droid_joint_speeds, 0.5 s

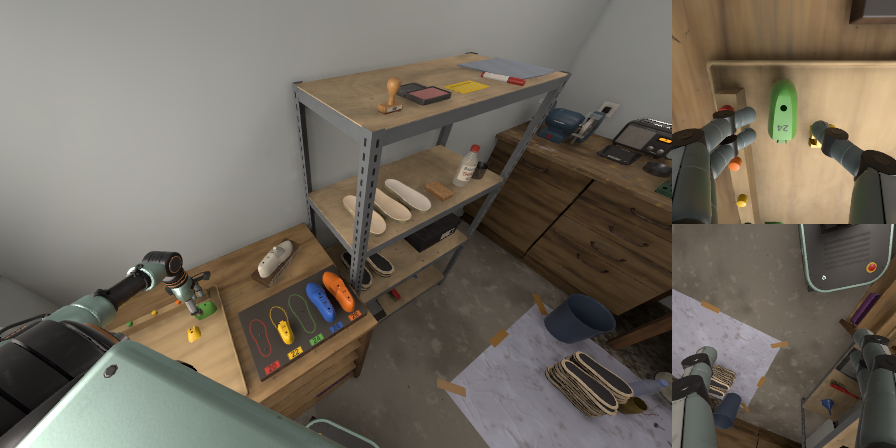R joints -45 8 132 0 -86 -76, 181 -279 937, 1 -10 -99, 15 98 -10, 126, tips 0 -75 146, 12 74 147, -12 74 147. L joints -15 55 71 61 -66 32, 313 607 901, 0 0 -100, -66 -75 0, 53, tips 0 35 146, 12 -34 147, -12 -35 147. Torso joints 917. Base. Camera 126 30 1680, 65 24 -72, 35 -94 0

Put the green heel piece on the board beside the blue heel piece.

[0.00, 0.00, 0.00, 0.00, 0.00, 0.00, 0.00, 0.000, 0.000, 0.000, 0.000, 0.000, 0.000, 0.000, 0.000, 0.000, 0.10, -0.10, -0.13, -0.09, 0.00, -0.09, 0.63, 0.000, -0.006, 0.000, 0.000, 0.005, 0.000, 0.000, 0.005, 0.000, 0.000, 0.000, 0.000, 0.000]
